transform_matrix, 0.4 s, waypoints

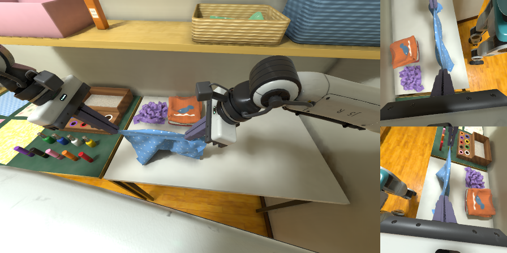R 359 75 1029, 7 53 -85, 98 14 17, 2. L 323 323 1028, 20 -33 -92, -98 -14 -16, 2. Base. Head 14 52. Camera 143 18 1361, 60 15 -79, 24 -97 0
right matrix: -0.209 0.975 0.072 0.359 0.837 0.140 0.529 0.075 0.506 0.170 -0.846 1.029; gripper: 0.002
left matrix: 0.074 -0.978 0.195 0.323 -0.933 -0.137 -0.332 0.323 0.352 -0.158 -0.923 1.028; gripper: 0.002
base: 0.000 0.000 0.000
head: 0.245 0.906

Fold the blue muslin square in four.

right matrix: -0.245 0.956 0.159 0.388 0.852 0.134 0.506 0.016 0.462 0.260 -0.848 1.080; gripper: 0.001
left matrix: 0.028 -0.957 0.288 0.351 -0.922 -0.136 -0.362 0.282 0.386 -0.256 -0.887 1.079; gripper: 0.000
